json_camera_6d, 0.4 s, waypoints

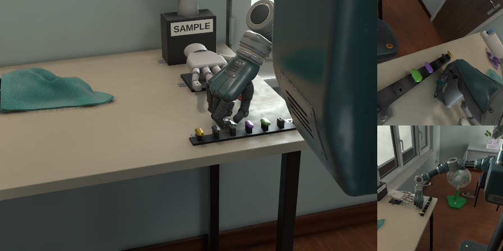R 87 0 1167, -2 85 53, -75 33 -57, 2, tips 17 35 106, 18 60 109, 6 44 74, -10 40 67, -21 39 60. Base. Camera 534, -2 -89 -46
{"arm": {"position": [0.087, 0.000, 1.167], "rotation": [0.656, 0.407, -0.636, -0.755, 0.333, -0.566], "gripper": 0.002, "thumb": [0.017, 0.035, 0.106], "index": [0.018, 0.060, 0.109], "middle": [0.006, 0.044, 0.074], "ring": [-0.010, 0.040, 0.067], "little": [-0.021, 0.039, 0.060]}, "base": [0.000, 0.000, 0.000]}

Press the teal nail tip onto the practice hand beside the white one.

{"arm": {"position": [0.087, 0.001, 1.167], "rotation": [0.656, 0.406, -0.636, -0.754, 0.333, -0.566], "gripper": 0.002, "thumb": [0.018, 0.034, 0.107], "index": [0.018, 0.060, 0.108], "middle": [0.006, 0.044, 0.074], "ring": [-0.010, 0.041, 0.066], "little": [-0.021, 0.039, 0.059]}, "base": [0.000, 0.000, 0.000]}
